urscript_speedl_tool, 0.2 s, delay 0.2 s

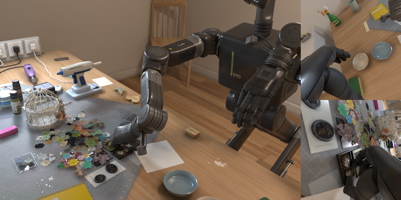R -60 651 828, 10 91 40, -98 3 17, 4, tips 17 33 106, 18 60 108, 6 44 63, -10 41 57, -22 41 51. L 286 396 676, 0 100 0, 76 0 65, 96, tips 15 12 123, 21 -106 124, 4 -106 125, -13 -107 122, -28 -104 102. Camera 1405, 2 47 88, 100 -4 0

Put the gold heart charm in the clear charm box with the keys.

speedl(in_tool([-0.020, -0.004, -0.040, 0.00, 0.00, 0.00]), a=5) # right
rq_move(254) # right
set_thumb([0.000, 0.000, 0.000]) # right
set_index([0.000, 0.000, 0.000]) # right
set_middle([0.000, 0.000, 0.000]) # right
set_ring([0.000, 0.000, 0.000]) # right
set_little([0.000, 0.000, 0.000]) # right
speedl(in_tool([0.000, 0.000, 0.000, 0.00, 0.00, 0.00]), a=5) # left
rq_move(0) # left
set_thumb([0.000, 0.000, 0.000]) # left
set_index([0.000, 0.000, 0.000]) # left
set_middle([0.000, 0.000, 0.000]) # left
set_ring([0.000, 0.000, 0.000]) # left
set_little([0.000, 0.000, 0.000]) # left
